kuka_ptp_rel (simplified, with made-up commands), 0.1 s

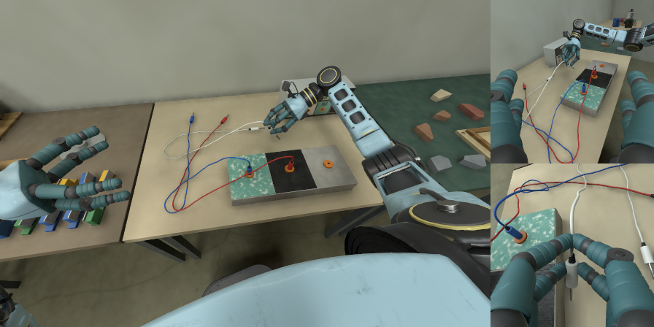R joints 39 44 -18 71 100 -95 30, 534 -268 133, 6 80 -60, 94 -25 -24, 0, tips 19 -5 130, 19 5 132, -19 12 130, -19 -13 131. L joints 4 20 22 139 -80 86 -124, 373 140 312, 30 -94 -16, -95 -30 -4, 112, tips 19 66 131, 19 -66 131, -19 -66 131, -19 66 131. Torso joints 691. Base. Camera 122 -25 562, 55 -20 -81, -34 -94 0

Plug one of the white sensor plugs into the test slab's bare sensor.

R: PTP_REL {A1 -5.28, A2 1.47, A3 4.39, A4 2.49, A5 3.93, A6 1.11, A7 -0.12}
